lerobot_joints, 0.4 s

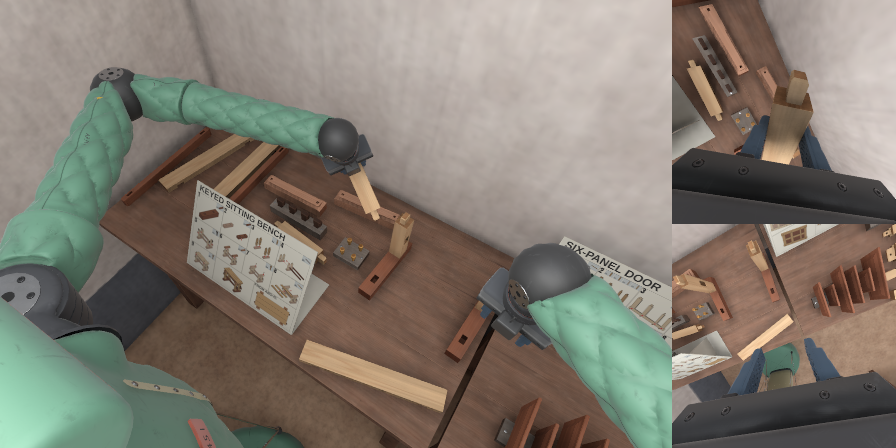R joints 129 57 -119 131 101 -78 68, 594 -241 532, 14 0 -99, 0 -100 0, 56. L joints 82 54 -87 118 56 -88 129, 766 259 380, 44 18 -88, 83 -46 32, 40. Torso joints 869. Base. Camera 234 -222 1193, 38 40 -83, 71 -70 -1
{"right_j1.pos": 128.8, "right_j2.pos": 57.4, "right_j3.pos": -118.7, "right_j4.pos": 130.6, "right_j5.pos": 101.0, "right_j6.pos": -78.0, "right_j7.pos": 67.8, "right_grip.pos": 51, "left_j1.pos": 82.0, "left_j2.pos": 53.6, "left_j3.pos": -86.6, "left_j4.pos": 118.0, "left_j5.pos": 55.8, "left_j6.pos": -87.6, "left_j7.pos": 129.4, "left_grip.pos": 36, "t1.pos": 868.6, "forward.pos": 0.0, "left.pos": 0.0, "turn_left.pos": 0.0}

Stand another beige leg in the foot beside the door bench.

{"right_j1.pos": 128.9, "right_j2.pos": 57.5, "right_j3.pos": -118.7, "right_j4.pos": 130.6, "right_j5.pos": 101.1, "right_j6.pos": -78.0, "right_j7.pos": 67.8, "right_grip.pos": 51, "left_j1.pos": 83.3, "left_j2.pos": 42.2, "left_j3.pos": -88.2, "left_j4.pos": 109.7, "left_j5.pos": 51.2, "left_j6.pos": -89.1, "left_j7.pos": 128.2, "left_grip.pos": 0, "t1.pos": 868.1, "forward.pos": 0.0, "left.pos": 0.0, "turn_left.pos": 0.0}
